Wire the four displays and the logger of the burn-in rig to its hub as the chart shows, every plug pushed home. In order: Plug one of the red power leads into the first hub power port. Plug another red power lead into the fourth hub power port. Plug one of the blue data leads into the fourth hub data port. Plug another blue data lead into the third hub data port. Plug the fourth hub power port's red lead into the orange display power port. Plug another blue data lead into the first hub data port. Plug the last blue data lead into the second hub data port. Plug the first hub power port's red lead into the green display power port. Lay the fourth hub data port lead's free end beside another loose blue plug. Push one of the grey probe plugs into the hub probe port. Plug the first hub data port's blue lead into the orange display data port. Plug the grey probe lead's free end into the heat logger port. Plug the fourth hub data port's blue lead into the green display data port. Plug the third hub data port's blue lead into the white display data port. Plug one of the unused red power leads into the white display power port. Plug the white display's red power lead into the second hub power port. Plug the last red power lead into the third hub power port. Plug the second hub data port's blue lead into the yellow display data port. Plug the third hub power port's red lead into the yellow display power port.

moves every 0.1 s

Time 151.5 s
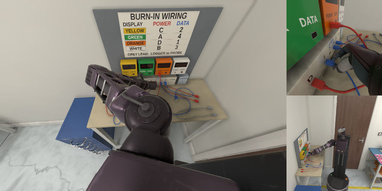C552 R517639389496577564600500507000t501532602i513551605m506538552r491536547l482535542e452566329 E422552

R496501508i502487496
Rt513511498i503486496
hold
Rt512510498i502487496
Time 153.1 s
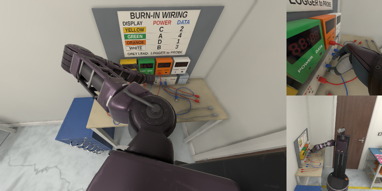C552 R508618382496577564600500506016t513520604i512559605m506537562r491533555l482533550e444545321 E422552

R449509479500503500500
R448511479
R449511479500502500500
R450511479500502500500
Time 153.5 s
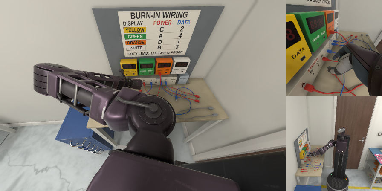C552 R488622373498577564600500503016t513520604i512559605m506537562r491533555l482533550e432549302 E422552

R449512479500502500500
R449512479500502500500e490510462
R458519482e495510476
R471530488500501500500e500517493
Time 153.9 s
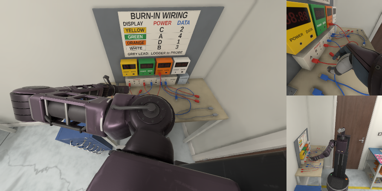C552 R467629365501576564600499500016t513520604i512559605m506537562r491533555l482533550e428555287 E422552

R484533494e502519502
R494528497e503516505
R499517499e503511507
R501506499
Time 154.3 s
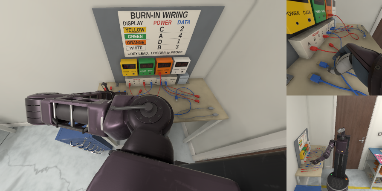C552 R463640364501576564600499499016t513520604i512559605m506537562r491533555l482533550e429562288 E422552

hold
hold
R500500500
R500503505500499501500
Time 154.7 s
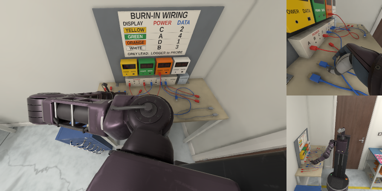C552 R463641364501577564600500499016t513520604i512559605m506537562r491533555l482533550e429562288 E422552

R501507511
R501510514500499500500
R500511514499498500500
R500511509
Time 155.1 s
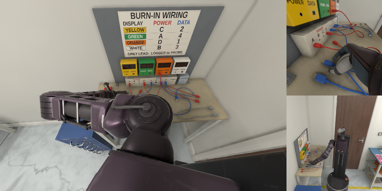C552 R463645370499577564600500502016t513520604i512559605m506537562r491533555l482533550e431566293 E422552

R500509505
R501505501
hold
Rt499500500
hold
Rt499504500i500496500
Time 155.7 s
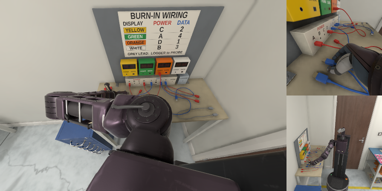C552 R463647371499577564600500502016t513520604i513559605m506537562r491533555l482533550e432568294 E422552

hold
R500500499t499504500i500495500
Rt499504500i500494500
Rt499504500i500495500
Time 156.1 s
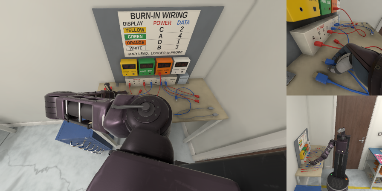C552 R463647371499577564600500502010t513523604i513555606m506537562r491533555l482533550e432568294 E422552

Rt499504500i500494500
Rt499504500i500493500
Rt499505500
Rt500506499i501492498
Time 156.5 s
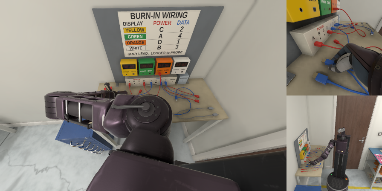C552 R463647371499577564600500502006t513526605i513551607m506537562r491533555l482533550e431568295 E422552

Rt500512497i502487496m500500498r500501498l501500499
Rt501516495i503483494m500500497r500500497l501500498
R500499500t501518494i503481493
R500492499t502525491i505475489m500500497r500500498l501500498
R500481499t502522492i505477490r500500498l500500498
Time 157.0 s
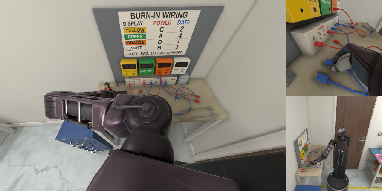C552 R463646371499577563600500502004t513527605i513549606m506537559r491534553l482533548e431567294 E422552

R500468499t501516495i503484494m500500497r500500498
R503460499t501513496i503486495r500500498l500500498
R514460500m500500497r500500498
R527464502t501515495i502485494r500501498l500501498
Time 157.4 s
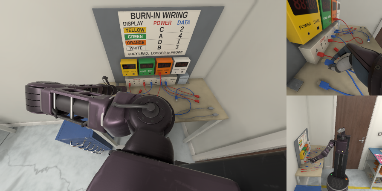C552 R465631371498577564600500502004t513526605i514550607m506537556r492533550l482533545e429554294 E422552

R539473504501499500500t501514496i501486495m500500498r500501498
R547481504m500501498r500501498l500501498
R550485504500499500500t502514496
R551485504500499500500
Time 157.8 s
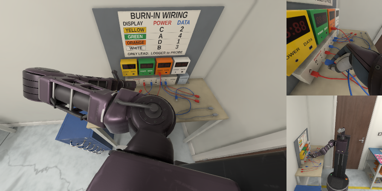C552 R483622373497577564600501503005t512526605i513550606m506538553r492534548l482534543e431548300 E422552

R551485504
R551485504501499499500
R550486503r500501499l500501500
R550487503501499500500
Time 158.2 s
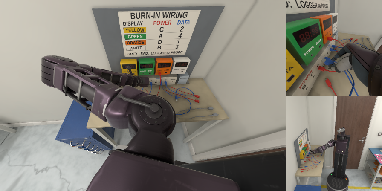C552 R504617375497577564600500505005t513526605i513550606m506538553r492535548l482535543e437547312 E422552

R548493504
R543504503500499500500
R528523502
R514538502
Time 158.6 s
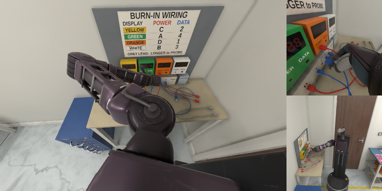C552 R520619377495577564600501506005t513526605i513550606m506538553r492535547l481535543e446553324 E422552

R511539505t501515495i502485494r500501500
R516532508t502517494i503483493
R516525511t501519493i503480492
R511521512t502522492i504479491
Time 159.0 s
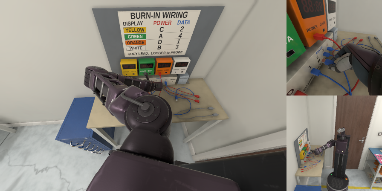C552 R526633380496577564600500506005t513527605i516549606m506538553r492536547l481535543e452568327 E422552

R504517510t502523491i501476489
R500513507t503516495i497484494
R500507504t504513496i500486495
R500502501
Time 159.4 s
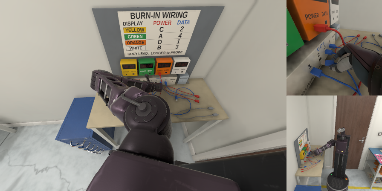C552 R527639384496577564600500506004t510527605i515550607m506538553r492536547l481535543e455572328 E422552

R500500499
hold
hold
R500498499500504500500
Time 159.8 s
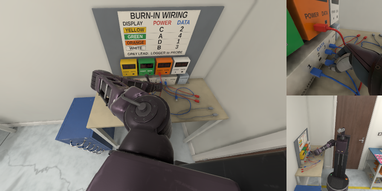C552 R527639384496577564600500506005t512526605i513550606m506538553r492536547l481535543e455573328 E422552

R500497499500509499500
R500497499500509499500
hold
hold
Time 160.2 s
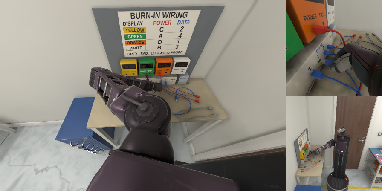C552 R528639384503577564600499496005t512526605i513550606m506538553r492536547l481535543e454570328 E422552

hold
R500499502500498500500
R500498504499497500500
R500498505499497500500
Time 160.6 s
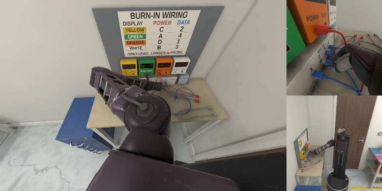C552 R528638385501577563600499499005t512526605i513550606m506538553r492536547l481535543e455569329 E422552

R500499505499498500500
R500499504
R499499504
hold
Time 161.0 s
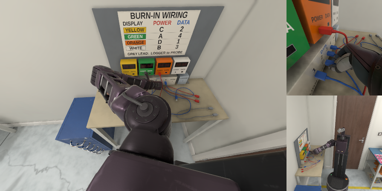C552 R527638387500578563600499500005t511526605i513550606m506538553r492536547l481535543e456569330 E422552

Rt503516495i503484494
Rt503518494i503481493
Rt503520493i504479491
Rt503523492i504477490
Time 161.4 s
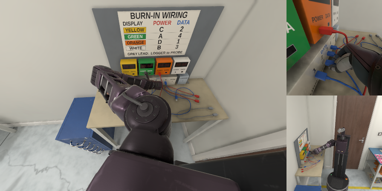C552 R527638387500578563600499500005t511527605i513549606m506538553r492536547l481535543e456569330 E422552

Rt504527489i505473487
R499500502t506533484i507467481
R498500504t506534483
R497500505i507466480
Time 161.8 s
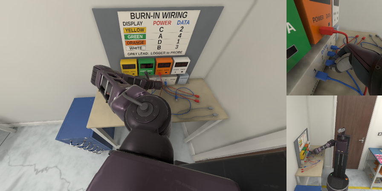C552 R527638388501578563600499500003t510528605i513549606m506538553r492536547l481535543e456568331 E422552

R497500505
R496501506
R496501507
R496500507
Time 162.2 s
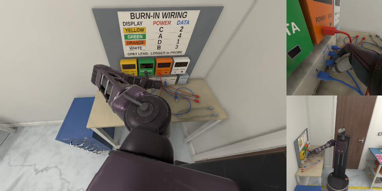C552 R527638389501578563600499499003t510528604i513550606m506538553r492536547l481535543e456568331 E422552

R496500507
R495501509
R495501510
R494501510
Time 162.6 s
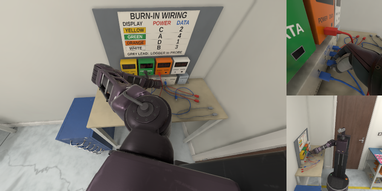C552 R526638391501578563600499499002t507529604i513551607m506538553r492536547l481535543e457567332 E422552

R494501510
hold
hold
hold
R495502508
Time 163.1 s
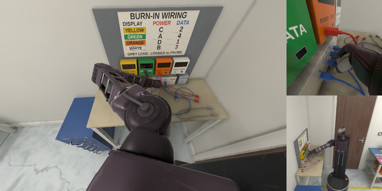C552 R526638391501578562600499499002t505530603i513551607m506538553r492536547l481535543e457567333 E422552

R494502509
R493502511
hold
hold
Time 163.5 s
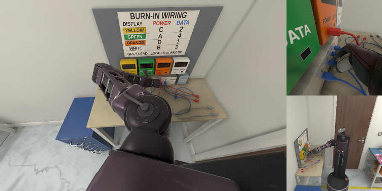C552 R526638392501578563600499499002t506531603i513552607m506538553r492536547l481535543e457567333 E422552

Rt510530485
hold
R495502505t508523490i506470486
R497501502500499500500t503508498i502489497
R500499500500500500500t500499500i500501500
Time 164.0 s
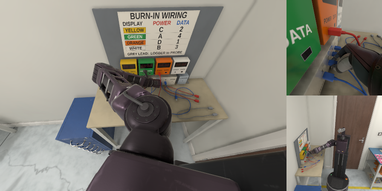C552 R526638392502578563600499499002t505530603i513552607m506538553r492536547l481535543e457567333 E422552

R500499500t500497500i499503500
R500497499t500495500i499505500
R500490494t505489500i500509498m500498503r500498502l501498502
R499482489t506491501i500506498m500499503r500497503l500499502
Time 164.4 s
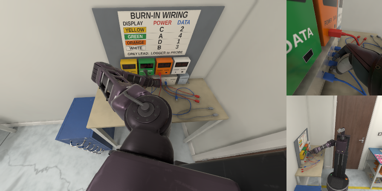C552 R526636391501578563600499499011t506524603i512558607m506537553r492536548l482535543e457565331 E422552

R494476486t506495501i501502499m500499506r500498505l500498504
R489473485i500499500m500500505
R487469486i500498500m499500505r500500503
R486465488501501500500t501501500m499500504l501500501
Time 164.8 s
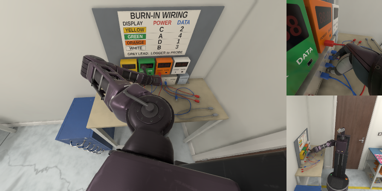C552 R523625385501578563600499499016t511519604i512560605m506536560r492534552l482533547e451555328 E422552

R484463490501503500500m500500502r500500502l501500501
R481468490502506500500m500500502l501500501
R472488486503511500500t501500500r500500502l500500501
R463509482504515500500l500500502
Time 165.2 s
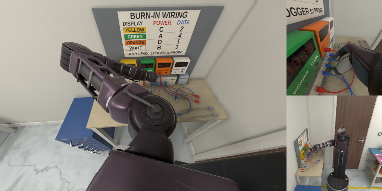C552 R514614381507576564600500490015t512520604i513559605m505536562r492534554l482533548e444543321 E422552

R459522480504516499500
R458525479504516499500
R460526479504516499500
R463528481503515500500
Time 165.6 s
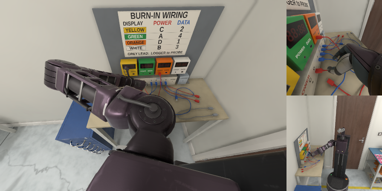C552 R498623373523572565595500467016t513520604i513559605m505536563r492533555l482533550e435551309 E422552

R474534486502511500500
R485537492501506500500
R495532497
R499522499
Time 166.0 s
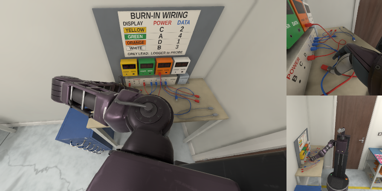C552 R490637369530571564590500457016t513520604i513559605m505536563r492533555l482533550e435563306 E422552

R501510499
R501502499500500500500
R500499499
hold
R500500500500501501500
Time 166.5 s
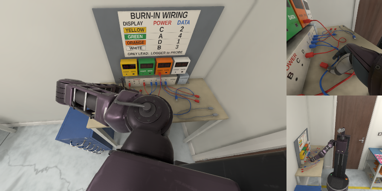C552 R490640369531571564590500457016t513520604i513559605m505536563r492533555l482533550e436565306 E422552

R502503505500505501500
R504507510500510501500
R505511514499513500500
R505512515499512500500e519518521
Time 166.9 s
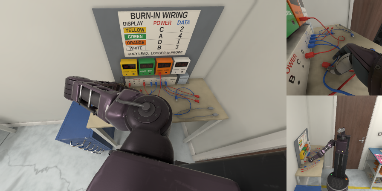C552 R491643373538571559584500446016t513520604i513559605m505536563r492533555l482533550e440568313 E422552

R504512510500508501500e514519511
R503510505500503501500e509515505
R502506501
hold
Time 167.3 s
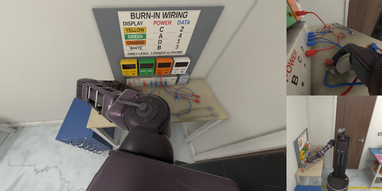C552 R493647376541572556580500440015t514520604i513559605m505536563r492533555l482533550e444573316 E422552

hold
Rt498499501
Rt498503501i500495500
hold
R501500500t499505500i500495500
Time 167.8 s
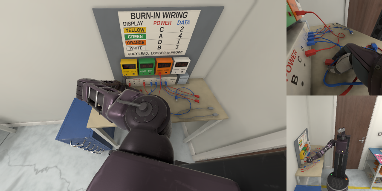C552 R493647376541572556580501441012t514522605i513556605m505536563r492533555l482533550e444573316 E422552

Rt499506499i500495500e500504497
Rt499507499i500499500
Rt499504499i500497499
Rt500512497i502489497m500500498r500500499l500500499
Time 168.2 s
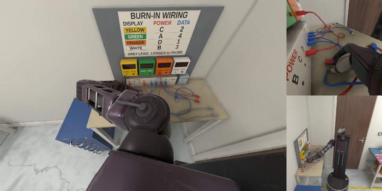C552 R492647376541572556580501441011t513522605i513555606m505536563r492533555l482533550e444574315 E422552

Rt501520493i503481493m500500497r500500498l500500498
Rt502525491i504477491r500500497l501500498
Ri503481492m500500497l501500498
R502499499r500500498l501500498
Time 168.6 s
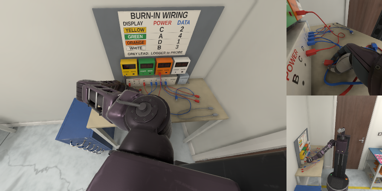C552 R493647376541572556580501441005t513525605i519548604m505536559r492533553l483533548e444574315 E422552

R502492499m500500497r500500498l500500498
R501483499t503523491r500500498l500500498
R501471498500499500500m500500497r500500498l500500498
R502464499500497500500t506517494i493488494r500500498
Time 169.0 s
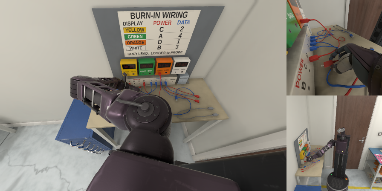C552 R493639376540572557581501441000t507530603i523547604m505537556r492533550l482533545e441569314 E422552

R505465500500491500500t506510498i492494498m500500498r500500498l500501498
R508469502501486499500t507512497i495490496m500500498r500501498
R510471502501483499500t507516495i501484494m500500498
R510472502501482500500t504511497i500489497m500500498l500501499
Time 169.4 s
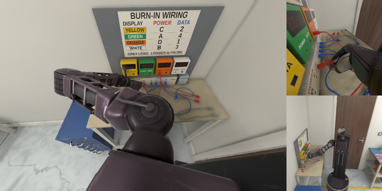C552 R496626377528572564591501459004t510527604i515550605m505537554r492534548l482534543e437558310 E422552

R510473502501482500500i500490497m500501498r499501499
R510474502501482500500
R509475502501482499500i502489496
R509476502501483499500
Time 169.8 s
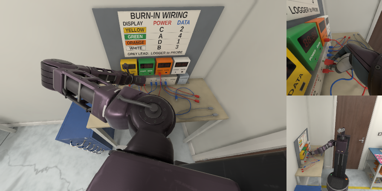C552 R499615379510571570599501484005t511527604i513550605m505538552r491535547l482535543e435548309 E422552

R508483505501485500500
R506493508500488500500
R504503509500493500500
R501508508
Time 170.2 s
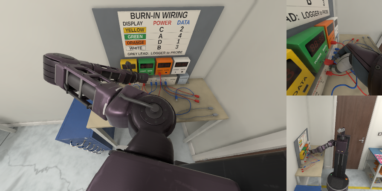C552 R501614382500571571600501499005t511527604i513550605m505538552r491535547l482535543e437546312 E422552

R500506504
R500502500
hold
hold
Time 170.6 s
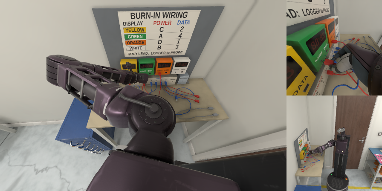C552 R500615383500571571600501499005t511527604i513550605m505538552r491535547l482535543e438547313 E422552

R501498500495499500500
R501497501490498499500
R500497503492498499500
R499498504
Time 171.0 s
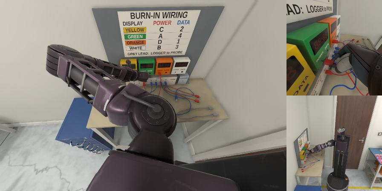C552 R500614384499577564600500501005t511527604i513550605m505538552r491535547l482535543e440542316 E422552

R498499505499500500500
R498499504
R499499503
Rt504512496i502489496r500501500
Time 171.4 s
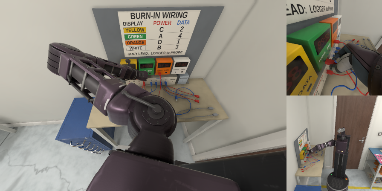C552 R500614386500578563600500500002t510529604i513549605m505538552r491535547l482535543e441541317 E422552

Rt504514495i502487495
Rt505516495i503484494
Rt505518494i503482493
R500500500t506520492i504479491
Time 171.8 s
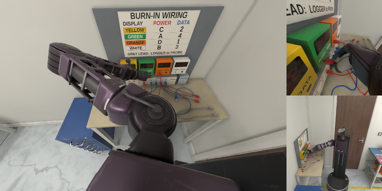C552 R500614386500578563600500500001t510530604i515550605m505538552r491536547l482535543e441541317 E422552

R500500498i503478490
R501500496t506520492
R501499494t506520492i504479490r500501499
R502499493t505514495i503485494l500501500
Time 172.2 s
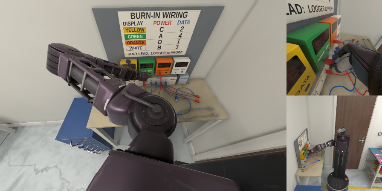C552 R500614384499578563600500501003t511529604i513550605m505538552r491536547l482535543e441541316 E422552

Rt504510497i502490496
Rt503510497
Rt502511497
Ri501489497
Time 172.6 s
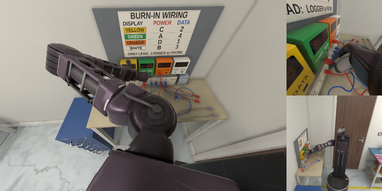C552 R501614383500578563600500501005t512527605i514551605m505538552r492536547l482536543e440541316 E422552

R500499499500499500500
R500499500498495500500
R500500502497492500500
R500500503498494500500
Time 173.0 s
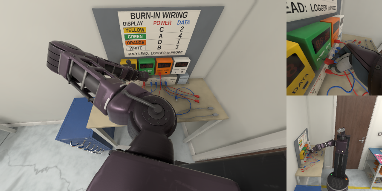C552 R500615384495579561600500508005t512527605i513551606m505538552r491536547l482536543e442540317 E422552

R499499504
R498499504
R498499504t501511497i502488496
Rt502514496i503485495
